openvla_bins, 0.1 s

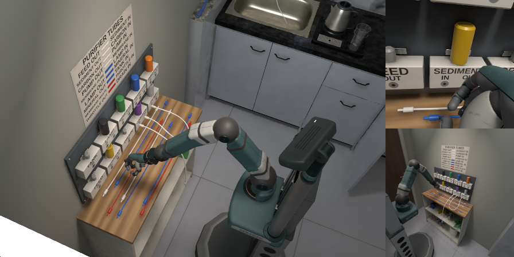R -299 208 1777, -41 81 42, -64 -58 50, 4, tips 18 34 106, 18 61 108, 6 43 74. Base. Camera 2517, 6 -59 -80

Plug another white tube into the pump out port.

124 141 139 132 124 124 10 128 128 128 128 128 128 128 128 128 128 128 128
